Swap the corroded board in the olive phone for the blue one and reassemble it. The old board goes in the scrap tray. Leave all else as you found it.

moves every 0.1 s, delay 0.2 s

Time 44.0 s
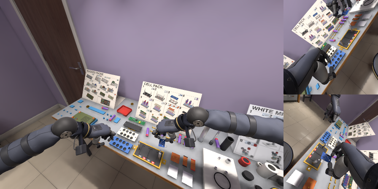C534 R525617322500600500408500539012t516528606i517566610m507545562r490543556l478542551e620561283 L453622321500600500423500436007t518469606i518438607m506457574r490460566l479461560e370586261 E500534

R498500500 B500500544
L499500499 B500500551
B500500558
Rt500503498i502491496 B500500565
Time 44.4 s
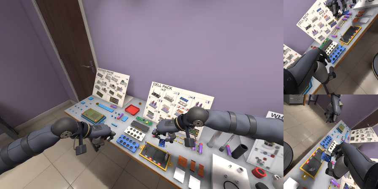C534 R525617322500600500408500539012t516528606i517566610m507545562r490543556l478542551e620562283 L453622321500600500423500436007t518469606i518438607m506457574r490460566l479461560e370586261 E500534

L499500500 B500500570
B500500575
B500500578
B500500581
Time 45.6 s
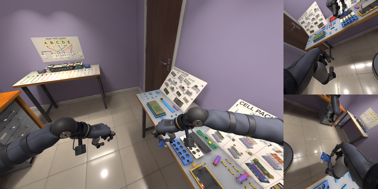C534 R525617322500600500408500539012t517528606i518566610m507545562r490543556l478542551e620562283 L453623321500600500423500436007t518469606i518438607m506457574r490460566l479461560e369586261 E500534

B500500561
B500500554
B500500546
B500500537
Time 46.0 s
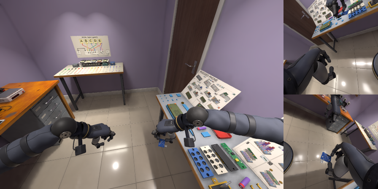C534 R525617322500600500408500539012t517528606i518566610m507545562r490543556l478542551e620562283 L453623321500600500423500436007t518469606i518438607m506457574r490460566l479461560e370586261 E500534

B500500529
Ri501491495 L501499500 B500500521
R501500499 B500500512
R502500499 L502500500 B502500503
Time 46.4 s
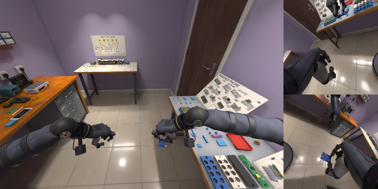C534 R525617322500600500408500539012t517528606i518566610m507545562r490543556l478542551e620562283 L453623321500600500423500436007t518469606i518438607m506457574r490460566l479461560e370586261 E500534

B506500499
R501500501 L501500501 B513500499
B520500500
B528500500
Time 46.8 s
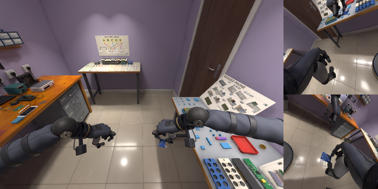C534 R525617322500600500408500539013t517527607i517565609m507545562r490543556l478542551e621562283 L454622321500600500423500436007t518469606i518438607m506457574r490460566l479461560e370586262 E500534

B535500500
B541500500
B547500500
B553500500
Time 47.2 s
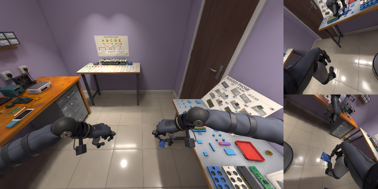C534 R525617322500600500408500539013t517527607i517565609m507545562r490543556l478542551e621562283 L454622321500600500423500436007t518469606i518438607m506457574r490460566l479461560e370586262 E500534

B558500500
B561500500
B565500500
B569500500
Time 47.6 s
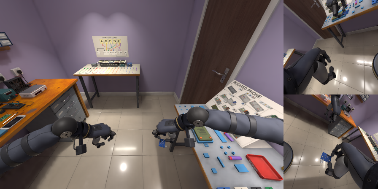C534 R525617322500600500408500539013t517527607i517565609m507545562r490543556l478542551e621562283 L454622321500600500423500436007t518469606i518438607m506457574r490460566l479461560e370586262 E500534

B571500500
B572500500
B573500500
B574500500
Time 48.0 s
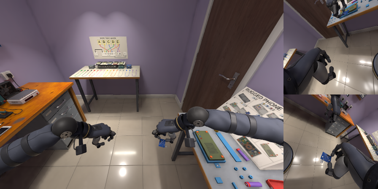C534 R525617322500600500408500539013t517527607i517565609m507545562r490543556l478542551e620562287 L453622321500600500423500436007t518469606i518438607m506457574r490460566l479461560e370586265 E500534

B573500500
B571500500
B569500500
B567500500
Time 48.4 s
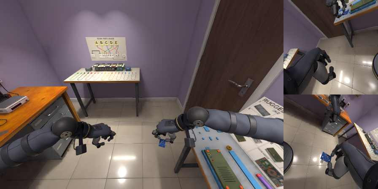C534 R525617322500600500408500539013t517527607i517565609m507545562r490543556l478542551e620562283 L453622321500600500423500436007t518469606i518438607m506457574r490460566l479461560e370586261 E500534

B563500500
B558500500
B553500500
B548500500
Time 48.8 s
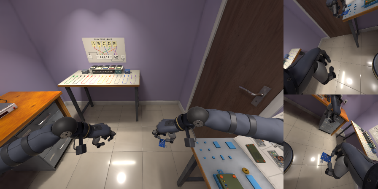C534 R525617322500600500408500539013t517527607i517565609m507545562r490543556l478542551e620561282 L454622321500600500423500436007t518469606i518438607m506457574r490460566l479461560e370586261 E500534

B543500500
B536500500
Rt500503499i502490495 B529500500
B522500500
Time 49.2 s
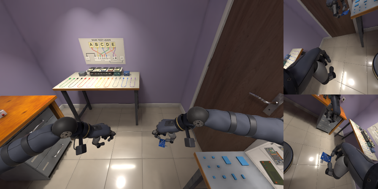C534 R525617322500600500408500539013t517527607i517565609m507545562r490543556l478542551e620561284 L454622321500600500423500436007t518469606i518438607m506457574r490460566l479461560e370586263 E500534

B515500500
B508500500
B502500498
B500500492
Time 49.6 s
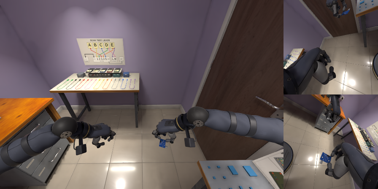C534 R525618321500600500408500539013t517526608i518564608m507545562r490543556l478542551e620561282 L454623321500600500423500436007t518469606i518438607m506457574r490460566l479461560e370586261 E500534

B500500485
B500500477
B500500470
R501500500 B500500462
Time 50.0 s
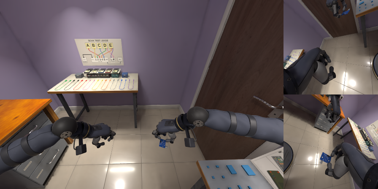C534 R525617322500600500408500539013t517526608i518564608m507545562r490543556l478542551e621562283 L454622321500600500423500436007t518469606i518438607m506457574r490460566l479461560e370586262 E500534

B500500456
Rt499505496i501493496 L501500500 B500500450
B500500444
B500500438
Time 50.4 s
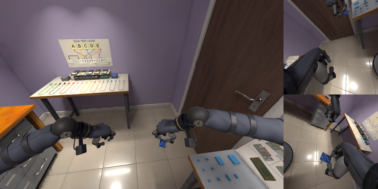C534 R525617322500600500408500539013t517526608i518564608m507545562r490543556l478542551e621562282 L454622321500600500423500436007t518469606i518438607m506457574r490460566l479461560e370586261 E500534

R501500500 B500500433
B500500429
L501499499 B500500425
B500500422
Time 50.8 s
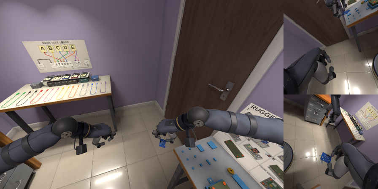C534 R525617322500600500408500539013t517527607i517565608m507545562r490543556l478542551e621561282 L454623321500600500423500436007t518469606i518438607m506457574r490460566l479461560e370586261 E500534

B500500419
L500500500 B500500417
B500500415
B500500414
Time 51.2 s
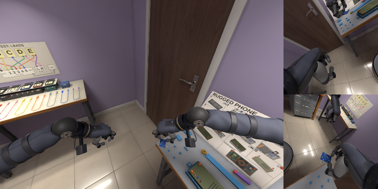C534 R525617322500600500408500539013t517527607i517565608m507545562r490543556l478542551e621561282 L454622321500600500423500436007t518469606i518438607m506457574r490460566l479461560e370587261 E500534

B500500414
B500500415
R500500499 B500500416
B500500418
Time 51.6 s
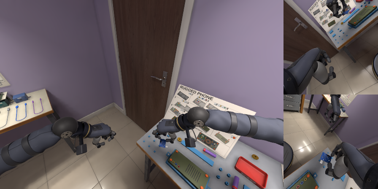C534 R525617322500600500408500539013t517527607i517565608m507545562r490543556l478542551e621562282 L454622321500600500423500436007t518469606i518438607m506457574r490460566l479461560e370587261 E500534

B500500420
B500500424
B500500428
B500500432
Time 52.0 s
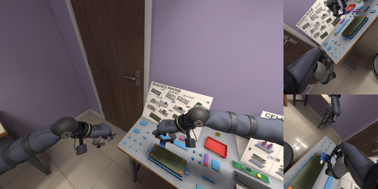C534 R525617321500600500408500539013t517527607i517565608m507545562r490543556l478542551e621562282 L454622321500600500423500436007t518469606i518438607m506457574r490460566l479461560e370587261 E500534

B500500437
B500500443
B500500449
B500500455
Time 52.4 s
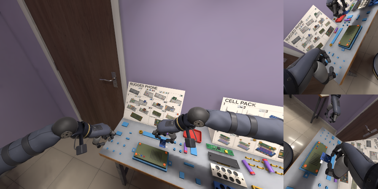C534 R525618321500600500408500539013t517527607i517565608m507545562r490543556l478542551e621562282 L454622321500600500423500436007t518469606i518438607m506457574r490460566l479461560e370587261 E500534

B500500461
R499500500 L499500500 B500500469
B500500476
B500500483
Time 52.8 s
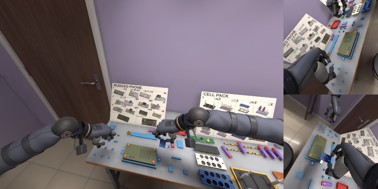C534 R525617321500600500408500539013t517527607i517565608m507545562r490543556l478542551e621562282 L454622321500600500423500436007t518469606i518438607m506457574r490460566l479461560e370587262 E500534

R499499500 L499500499 B500500490
hold
R499500500
hold
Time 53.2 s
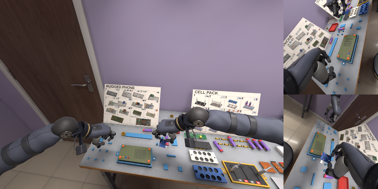C534 R525617321500600500408500539013t517527607i517565608m507545562r490543556l478542551e620562282 L454622321500600500423500436007t518469606i518438607m506457574r490460566l479461560e370586261 E500534

hold
hold
E500507
E500526
E500550
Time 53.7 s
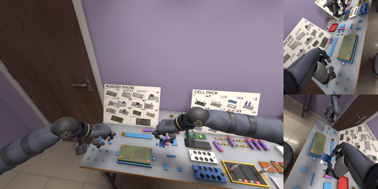C534 R525618322500600500408500539013t517527607i517565608m507545562r490543556l478542551e620562283 L454622321500600500423500436007t518469606i518438607m506457574r490460566l479461560e370586261 E500534

E500563
E500553
hold
hold
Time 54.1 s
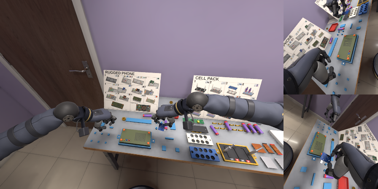C543 R525614323500600500408500539013t517527607i517565608m507545562r490543556l478542551e620558284 L453619322500600500423500436007t518469606i518438607m506457574r490460566l479461560e370583262 E500543

hold
hold
Ri501492497
hold
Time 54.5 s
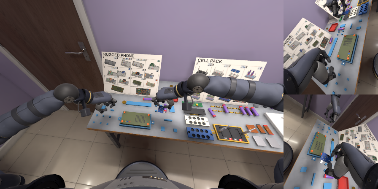C550 R525612324500600500408500539013t517527607i517565608m507545562r490543556l478542551e620556286 L453617324500600500423500436007t518469606i518438607m506457574r490460566l479461560e370581264 E500550

hold
R501509502500499500500 L505506498
R503524505500498500500 L514515495
R505538508500496501500 L522523493
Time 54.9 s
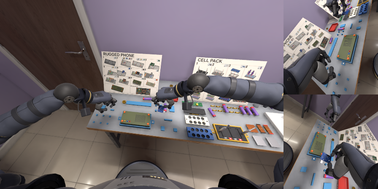C550 R525612324500600500408500538013t517527607i517565609m507545562r490543556l478542551e620556286 L454617324500600500424500436007t518469606i518438607m506457574r490460566l479461560e370581264 E500550

R506546511501494501500 L525527492
R506548511501494501500 L525527491
R505546510501495500500e493516505 L522524492
R504539507501497500500 L515521494
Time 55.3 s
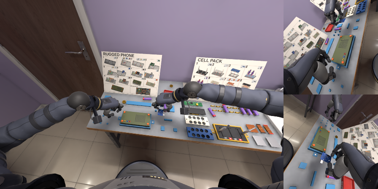C550 R526626328500600500406500533013t516527607i517565609m507545562r490543556l478542551e619562286 L461626321500600500423500436007t518469606i518438607m506457574r490460566l479461560e374588266 E500550

R502532503 L508518497
R500525500 L503512498
R500518500 L501504499
R500513500
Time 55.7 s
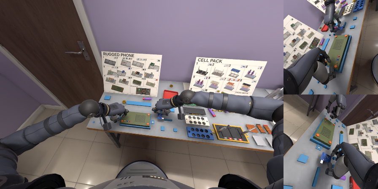C550 R528643331499600501404499529013t516527607i517565609m507545562r490543556l478542551e617569287 L468635318500600500423500436007t518469606i518438607m506457574r490460566l479461560e379595266 E500550

R500510500
R500507500 L500500500
R500504500t500504498i501492497
R500502500t500502499i501496499
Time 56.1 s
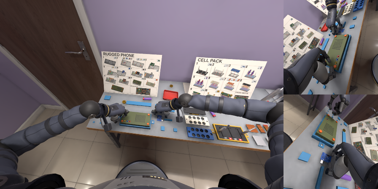C550 R528650331499600501404499529013t516527607i517565609m507545562r490543556l478542551e615572288 L468636318500600500423500436007t518469606i518438607m506457574r490460566l479461560e379596266 E500550

Rt500499500i500501500
Rt500498500i500502500
Rt499497500i499503500
Rt499496500i499505500
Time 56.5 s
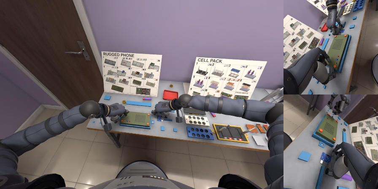C550 R528651331499600502404499529013t517527607i518565609m507545562r490543556l478542551e615573288 L468636318500600500423500436007t518469606i518438607m506457574r490460566l479461560e379596266 E500550

Rt500496500i499508500m500499503r500498502l500499502
Ri499507499m500499506r500499504l500499503
Rt501499499m500500507r500498507l501497504
Ri500501499m500500506l501499505
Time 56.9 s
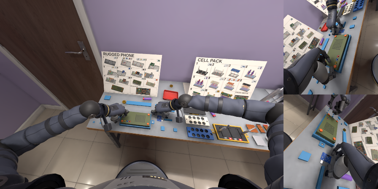C550 R528651331499600501404499529021t516522607i517572608m507544564r490542557l478541552e615573288 L468636318500600500423500436007t518469606i518438607m506457574r490460566l479461560e379596266 E500550

Ri500498500m500500506r500500503
Rr500500502l500500503
Rr500499503
Rt500501500l500500502
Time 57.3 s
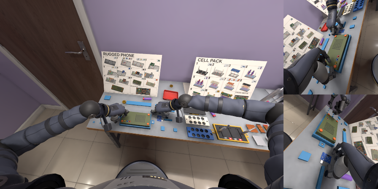C550 R528651331499600501404499529022t517521606i517573607m507544573r490541563l479539557e615573288 L468636318500600500423500436007t518469606i518438607m506457574r490460566l479461560e379596266 E500550

R500499500
R500497500
R500493500
R500490500
